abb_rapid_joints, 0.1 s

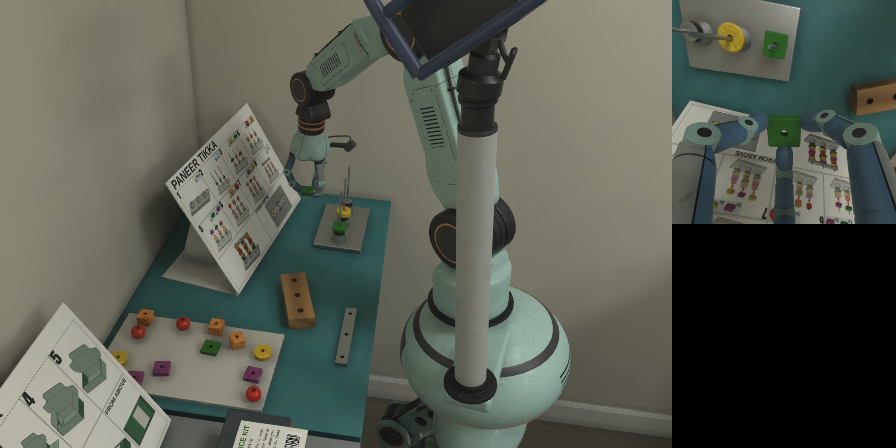R joints 25 13 113 5 47 -110, 383 -175 173, 1 1 -100, 14 99 1, 34, tips 0 -26 146, 23 12 146, -20 12 146. Torso joints 269. Base. Camera -152 996 978, 30 -76 -58, -92 -39 4
MoveAbsJ [24.5,12.8,112.5,5.4,46.9,-110.2], vmax, fine, tool0;
g_MoveTo 34.2;
Set_thumb [0.0,-25.9,146.2];
Set_index [22.8,12.4,146.5];
Set_middle [-20.0,12.1,146.0];
Set_torso [268.9];
Set_base [0.0,0.0,0.0];

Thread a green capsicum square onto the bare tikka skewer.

MoveAbsJ [31.2,14.3,109.5,5.7,49.0,-113.9], vmax, fine, tool0;
g_MoveTo 19.6;
Set_thumb [0.0,-16.9,142.8];
Set_index [11.7,4.9,141.5];
Set_middle [-11.5,6.4,142.1];
Set_base [-0.2,-0.1,0.0];
